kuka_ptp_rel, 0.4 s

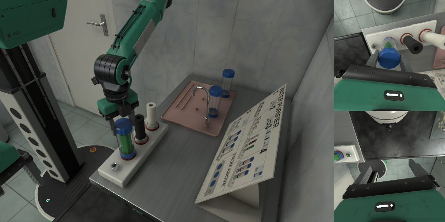R joints 32 73 -42 115 -107 88 -145, 465 -433 1065, 0 0 -100, 0 -100 0, 110. L joints 81 2 -110 89 81 -70 -118, 482 -98 978, -2 1 -100, 46 89 0, 58. Torso joints 832. Base. Camera 798 -484 1429, -30 72 -63, 93 38 -1

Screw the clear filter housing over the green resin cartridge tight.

R: PTP_REL {A1 -0.19, A2 0.00, A3 -0.08, A4 -0.13, A5 -0.12, A6 -0.28, A7 -0.10}
L: PTP_REL {A1 0.42, A2 -0.49, A3 -0.86, A4 -0.26, A5 0.34, A6 0.72, A7 -24.16}
L: GRIP(48.0)
SET_torso({t1 1.9})
